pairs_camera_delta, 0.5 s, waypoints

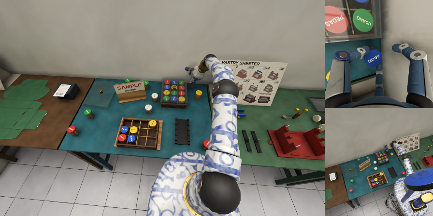R 227 -222 1018, -18 20 96, 59 -76 27, 55, tips 0 -33 146, 37 22 147, -25 16 147. Base. Camera 794, 0 -58 -81

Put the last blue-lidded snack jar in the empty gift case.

position x=-51 y=+9 z=-104 rotation rx=-0.1 ry=-4.1 rz=-5.0 grip=-14 thumb thumb_x=+0 thumb_y=+7 thumb_z=-2 index index_x=+0 index_y=+0 index_z=+0 middle middle_x=+6 middle_y=-9 middle_z=-3 | base forward=+0 left=+0 turn_left=+0.0
